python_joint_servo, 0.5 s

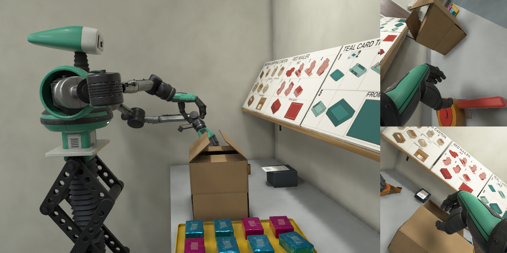R joints 94 55 -90 132 38 -67 79, 473 -76 358, 33 14 -93, 92 15 35, 34, tips 15 22 125, 21 71 125, 4 71 125, -12 72 121, -28 74 109. L joints 35 45 -31 75 88 -63 -83, 554 276 126, 31 -1 -95, -20 98 -8, 54, tips 15 -12 125, 21 -82 126, 4 -81 125, -12 -83 122, -28 -84 109. Torso joints 366. Base. Camera 426 -1361 503, 2 99 -14, 100 -3 -6
right.servo_j([1.632, 0.967, -1.564, 2.295, 0.664, -1.175, 1.378])
right.gripper.move(0.034)
right.move_thumb(0.015, 0.022, 0.125)
right.move_index(0.021, 0.071, 0.125)
right.move_middle(0.004, 0.071, 0.125)
right.move_ring(-0.012, 0.072, 0.121)
right.move_little(-0.028, 0.074, 0.109)
left.servo_j([0.610, 0.781, -0.539, 1.308, 1.542, -1.100, -1.450])
left.gripper.move(0.054)
left.move_thumb(0.015, -0.012, 0.125)
left.move_index(0.021, -0.082, 0.126)
left.move_middle(0.004, -0.081, 0.125)
left.move_ring(-0.012, -0.083, 0.122)
left.move_little(-0.028, -0.084, 0.109)
torso.move(0.366)
base.move(0.000, 0.000, 0.000)

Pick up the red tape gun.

right.servo_j([1.632, 0.968, -1.564, 2.296, 0.664, -1.175, 1.377])
right.move_little(-0.027, 0.074, 0.109)
left.servo_j([0.618, 0.755, -0.523, 1.074, 1.631, -1.224, -2.035])
left.gripper.move(0.055)
left.move_thumb(0.015, -0.011, 0.125)
